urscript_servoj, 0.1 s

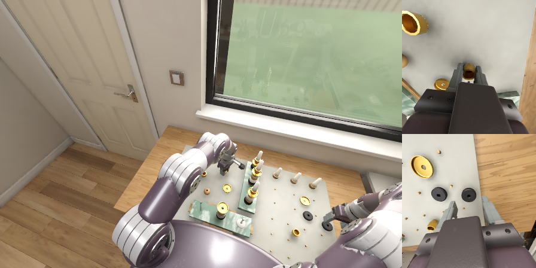R joints 41 67 8 78 1 27 -40, 413 -491 75, 0 1 -100, -2 -100 -1, 60. L joints -16 71 23 50 0 36 80, 533 51 35, -1 0 -100, 90 -44 -1, 29. Torso joints 811. Base. Camera 19 23 906, 64 22 -74, 32 -95 0
servoj([0.7106, 1.1676, 0.1363, 1.3644, 0.0106, 0.4747, -0.7007]) # right
rq_move(92) # right
servoj([-0.2827, 1.2453, 0.4003, 0.8702, 0.0007, 0.6349, 1.3945]) # left
rq_move(177) # left
set_torso([0.811])
set_base([0.000, 0.000, 0.0000])

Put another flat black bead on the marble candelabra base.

servoj([-0.2797, 1.2388, 0.4063, 0.8760, 0.0095, 0.6225, 1.3848]) # left
rq_move(255) # left
set_base([0.000, 0.000, -0.0001])
